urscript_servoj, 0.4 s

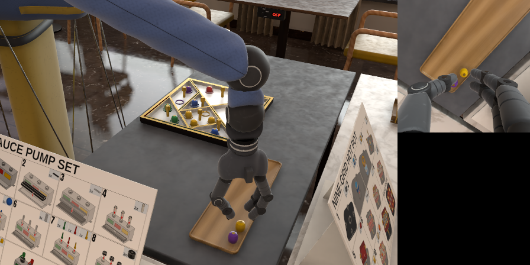R joints 86 73 -114 79 -59 4 83, 669 -770 69, 5 2 -100, 97 26 5, 27, tips 0 -26 177, 15 24 178, -15 24 179. Torso joints 830. Base. Camera 590 -1496 737, -3 85 -53, 100 5 2
servoj([1.5067, 1.2698, -1.9956, 1.3797, -1.0379, 0.0730, 1.4446])
rq_move(209)
set_thumb([0.000, -0.026, 0.177])
set_index([0.015, 0.024, 0.178])
set_middle([-0.015, 0.024, 0.179])
set_torso([0.830])
set_base([0.000, 0.000, 0.0000])

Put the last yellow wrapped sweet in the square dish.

servoj([1.4905, 1.2650, -1.9949, 1.3769, -1.0206, 0.0640, 1.4534])
set_base([0.000, 0.000, 0.0003])
